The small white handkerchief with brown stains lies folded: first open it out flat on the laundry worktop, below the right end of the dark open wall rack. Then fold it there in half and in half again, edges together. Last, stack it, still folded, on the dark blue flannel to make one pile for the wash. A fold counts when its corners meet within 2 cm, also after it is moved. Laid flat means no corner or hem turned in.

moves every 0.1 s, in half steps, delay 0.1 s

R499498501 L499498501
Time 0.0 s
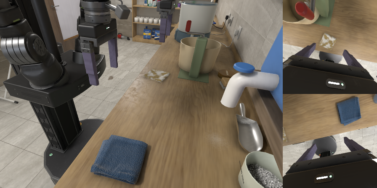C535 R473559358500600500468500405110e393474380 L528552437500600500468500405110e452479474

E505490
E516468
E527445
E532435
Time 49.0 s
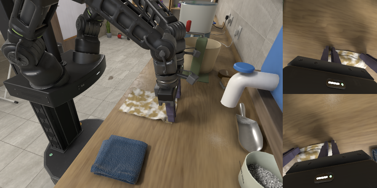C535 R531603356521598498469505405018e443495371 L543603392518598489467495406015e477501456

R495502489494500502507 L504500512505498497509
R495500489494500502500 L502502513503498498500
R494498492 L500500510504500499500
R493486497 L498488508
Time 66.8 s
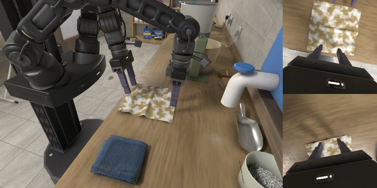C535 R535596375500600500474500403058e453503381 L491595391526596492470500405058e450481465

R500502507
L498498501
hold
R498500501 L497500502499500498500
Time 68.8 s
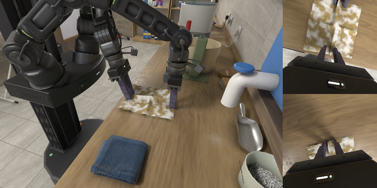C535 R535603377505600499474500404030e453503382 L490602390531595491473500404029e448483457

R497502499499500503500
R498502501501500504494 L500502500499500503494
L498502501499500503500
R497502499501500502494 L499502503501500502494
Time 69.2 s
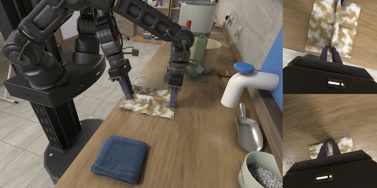C535 R535603377502600499474500403018e454504382 L490602390529595492473500404018e450483457

R497502499501500502500 L499502503501500502500
R497502499499500503496 L498502501501500502496
L498500501501500502500
R498502501501502502500 L499500503501500502495
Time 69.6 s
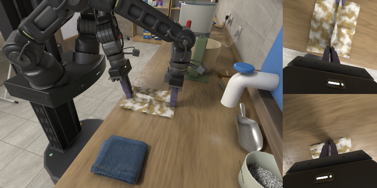C535 R535603377501600500474500403008e455505382 L490602389528596492473500404007e450484457

L499502503499500503500
R498502501501500502500 L498502501
hold
hold
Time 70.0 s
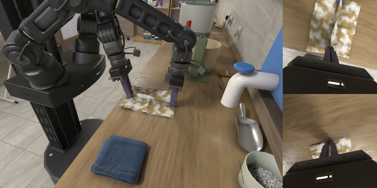C535 R535603377500600500473500404008e455506382 L490602390527596492473500404002e451484457

R498502501500500500514
hold
hold
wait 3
R497500499
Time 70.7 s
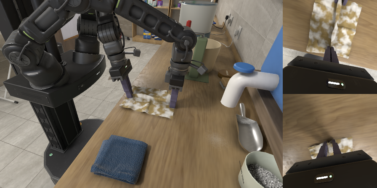C535 R535603377500600500474500404022e456506382 L490602390527596492473500404002e451484457

R497494499
R497490499
R498490504498500494500
R500496507497500492500
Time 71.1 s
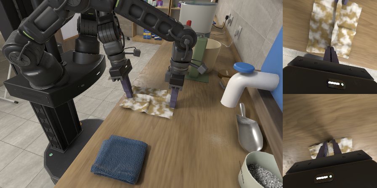C535 R535602377500600500473500404022e455505382 L490602390527596492473500404002e451484457

R499504506498500494500
R498510501499500498495
R500506500
R500502500500500500490
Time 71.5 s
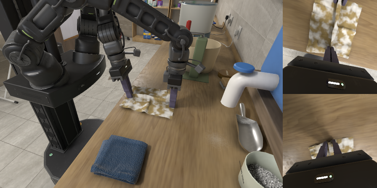C535 R535603378504600499474500404022e454503383 L490602390527596492473500404002e451484457

R498502501501500502500
R498502501501500504491
R498502501501500504496
R498502501502500503495
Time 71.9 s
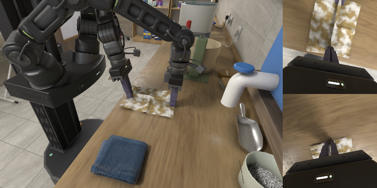C535 R535603378502600499474500404008e455504383 L490602390527596492473500404002e451484457

hold
R497502499499500503500
hold
hold
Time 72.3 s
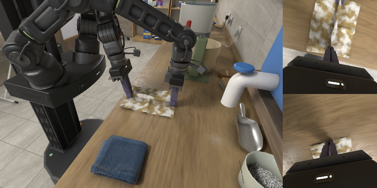C535 R535603378500600500473500404006e456506382 L490602390527596492473500404002e451484457

hold
R492470496500506500500 L498470508500506500500
R485438493500514500500 L497436514500514500500
R482414491500520500500 L494414519500518500500
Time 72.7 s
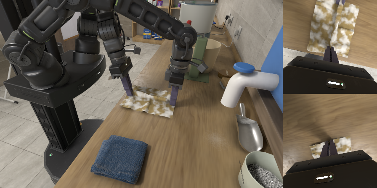C535 R534599377500600500470500405006e455505382 L490598390526596491470500405002e451483460

R479410488500522500500 L493412522502520499500
R478420489500522500500 L494422523503524501500
R474436487500524500500 L494436523501526502500
R469456487501528502500 L493456525500526500500
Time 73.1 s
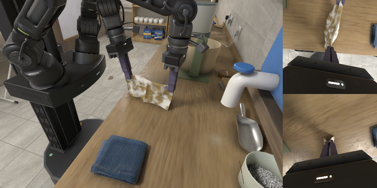C535 R530581374501600500455500411006e448497382 L489580395525596487454500411002e448478474

R460470488501530502500 L489472527500530500500
R453478489498532501500 L486478529500532500500
R444480490498536501500 L482480534500534500500
R435482491500538500500 L481482535500538500500
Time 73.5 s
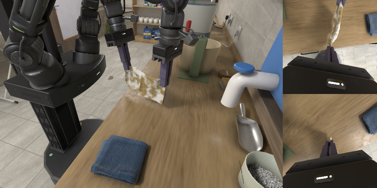C535 R521575371500600500435500424006e440490381 L487574401521596481435500424002e446477486

R431484492500538500500 L481484535501540502500
R428486494501540502500 L479488534503540501500
R427490497501540502500 L478490532502542499500
R427492500500540500500 L479494529500542500500
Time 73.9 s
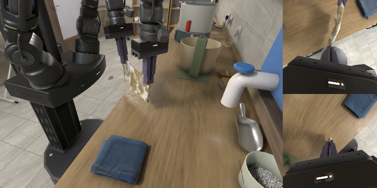C535 R506572370501600500415501448006e426482379 L483571409515596477415500447002e442476497

R426494502498540501500 L479496526500542500500
R421498506499544503500 L480500524500544500500
R415502510501546502500 L480502521500544500500
R405506514501548502500 L479506519500548500500
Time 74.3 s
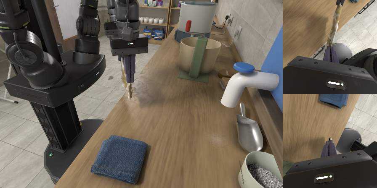C535 R489571370500600500403500478002e411478374 L479571414506596473403500477002e439477504

R399508519501548502500 L476510519500550500500
R403512518498548501500 L478514518500548500500
R412516517498544501500 L481516515502542499500
R433518512501534502500 L488518511502534499500
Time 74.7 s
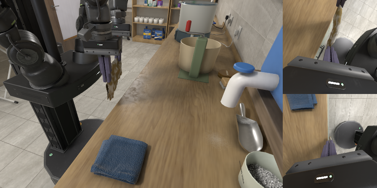C535 R468574374501600500401501513002e391479364 L474573418496596472401500513002e438477506

R457524508501526502500 L493524507500526500500
R481546504499516503500 L501546504500516500500
R498566501499508503500 L507568500500508500500
R509576499500506500500 L515578497500506500500
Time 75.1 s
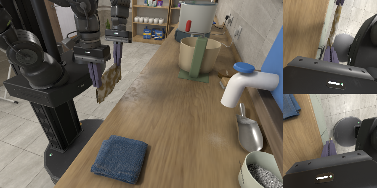C535 R460583376500600500405500530002e384481360 L473582419492596474405500530002e440477503

R517576496 L524576493
R535556488 L544554486
R560532481500500500500 L564532480
R581518473e595498549 L579520474
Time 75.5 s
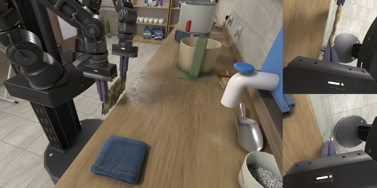C535 R467597374499600500405499532002e397478367 L481596417491596474405500532002e451478492

R592514471 L589516470
R587512471 L586512472
R577510474 L577508474
R572504477 L571504475
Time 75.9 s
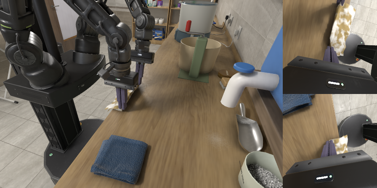C535 R486600367499600500405499532002e418479376 L500599410490596474405499532002e462483482

R567504478 L567504478
R558504482 L558504482e528524471
R544502486 L543504485e522518475
R523500491 L522500492e513510486
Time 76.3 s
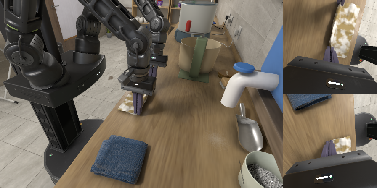C535 R500602363499600500405499532002e431485378 L514601406491596474405500532002e470489476

L506498498
hold
R498498501
R498498501499500498517 L498500501500500500517
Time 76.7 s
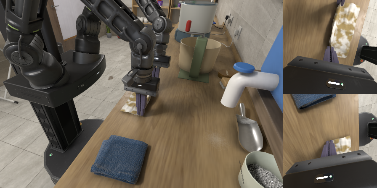C535 R502602362500600500405500532002e434486378 L516601405491596474405500532002e472490474

hold
hold
hold
hold
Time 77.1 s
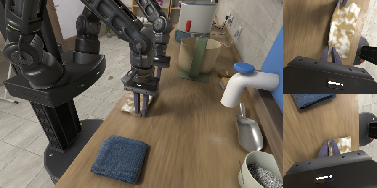C535 R502602362500600500405500532019e433486378 L516601405491596474405500532019e472490474

hold
R502500499 L500498500
R512498496 L512498496
R524498493 L524498493
R529498490 L529496490
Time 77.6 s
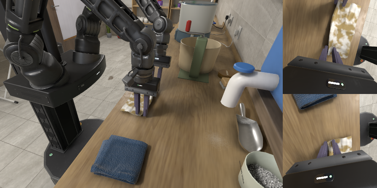C535 R503602361500600500405500532019e434487378 L517601404491596474405500532019e472491474

R525492490 L527492493
R505470489 L512474514
R482450488 L498452536
R469436487 L491438550
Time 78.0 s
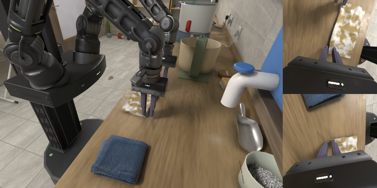C535 R508600359500600500405500532019e437488378 L523600403491596474405500532019e474492473

R469436487 L490440553
R480460492 L494464533
R492488498501500502500
R500500500 L500500500
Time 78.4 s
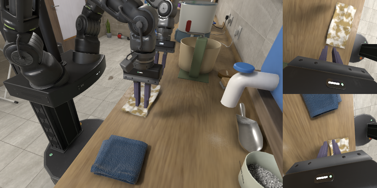C535 R502587356501600500405501532019e428483376 L521587414492596473405500532019e468487482

hold
R498498501500498500506 L496498501500498500506
R499498503502488499500 L487498499498488501500
R502500503503474498512 L480498499496476501512
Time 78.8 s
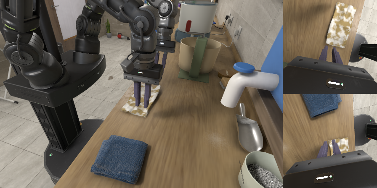C535 R503587356500600500405500531019e428483376 L521587414491596474405500531019e468487482

R501500502504466499500 L474500501496466501500
R501500502504462499514 L471500500496462501514
R504500502507458500500 L468498500494458499500
R505500504507456500506 L467498501494456499506
